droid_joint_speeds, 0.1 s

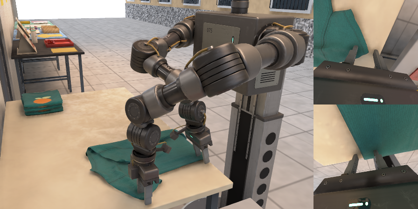R joints 80 -22 -112 91 -65 5 25, 262 122 16, -28 1 -96, -3 -100 0, 46. L joints 91 23 -125 87 -56 3 -26, 548 224 14, 0 0 -100, 3 100 0, 46. Torso joints 752. Base. Camera 831 863 583, -42 -83 -36, -90 45 1

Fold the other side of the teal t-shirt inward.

[0.00, 0.00, 0.00, -0.01, 0.00, 0.01, -0.01, 0.81, 0.00, 0.01, 0.00, 0.01, 0.00, 0.00, 0.00, 0.81, -0.001, 0.000, 0.000, 0.00]
